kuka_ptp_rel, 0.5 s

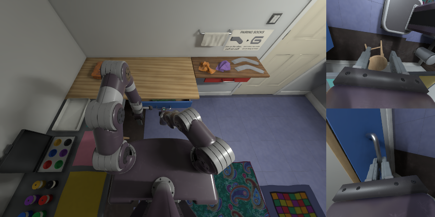R joints -31 89 48 26 38 -44 -102, 545 -5 711, 84 1 -55, -55 -1 -84, 12. L joints -3 41 28 106 2 14 92, 348 173 882, -16 0 -99, -99 0 16, 54. Torso joints 797. Base. Head 0 60. Camera 7 3 1658, 50 0 -87, 0 -100 0

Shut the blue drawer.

R: PTP_REL {A1 3.31, A2 7.62, A3 -11.11, A4 -3.46, A5 0.92, A6 6.09, A7 -5.34}
R: GRIP(0.2)
L: PTP_REL {A1 -0.03, A2 -0.05, A3 0.05, A4 0.05, A5 -0.01, A6 -0.07, A7 0.04}
